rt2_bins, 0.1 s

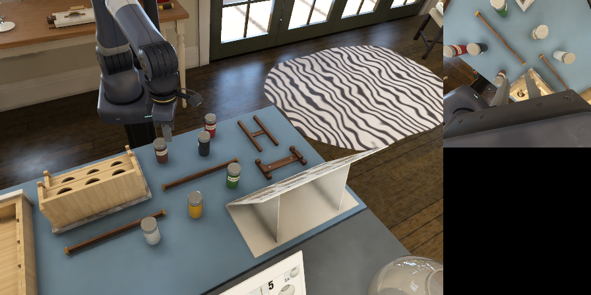R 501 164 261, 0 1 -100, 98 -21 0, 34. Base. Camera 1051 166 820, -63 18 -75, 21 98 5

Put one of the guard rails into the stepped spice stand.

0 127 135 107 127 128 145 177 128 128 128
